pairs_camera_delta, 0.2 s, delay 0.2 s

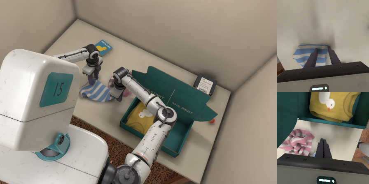R -109 40 1249, -10 47 88, -48 75 -46, 2. L -275 -74 1331, -14 52 84, 48 -71 52, 44. Base. Camera 1179, 11 -47 -88

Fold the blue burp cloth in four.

R: position x=-6 y=-5 z=-3 grip=-1 | L: position x=+13 y=-18 z=+12 rotation rx=+0.3 ry=+0.1 rz=+0.0 | base forward=+0 left=+0 turn_left=+0.0
